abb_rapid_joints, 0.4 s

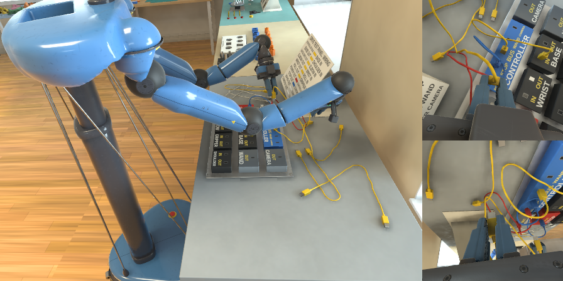R joints 13 50 63 38 -110 -78, 696 -222 160, 10 57 -81, -98 18 0, 15. L joints -10 44 75 40 -112 -72, 628 -12 164, -9 -59 -81, -99 16 -1, 15. Torso joints 617. Base. Camera -5 -1025 807, 24 76 -60, 93 -37 -9
T_ROB_R: MoveAbsJ [12.6,49.7,63.0,38.1,-109.7,-78.1], vmax, fine, tool0;
T_ROB_R: g_MoveTo 14.7;
T_ROB_L: MoveAbsJ [-9.6,43.9,74.5,39.7,-112.0,-72.4], vmax, fine, tool0;
T_ROB_L: g_MoveTo 14.7;
Set_torso [616.9];
Set_base [0.0,0.0,0.0];

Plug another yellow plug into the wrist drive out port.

T_ROB_R: MoveAbsJ [12.6,49.6,63.2,38.1,-109.8,-78.0], vmax, fine, tool0;
T_ROB_R: g_MoveTo 0.0;
T_ROB_L: MoveAbsJ [-9.6,43.9,74.6,39.8,-112.0,-72.5], vmax, fine, tool0;
T_ROB_L: g_MoveTo 0.0;
Set_base [-36.6,86.5,-4.0];
